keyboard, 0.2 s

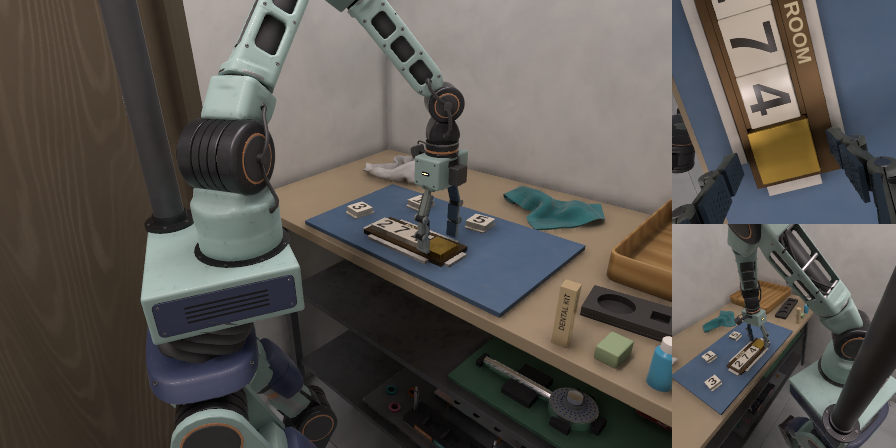R 186 474 884, -1 100 0, 76 1 66, 85. Base. Camera 531, -3 44 90, 100 6 0

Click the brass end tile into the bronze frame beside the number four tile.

> r26 w1 z25
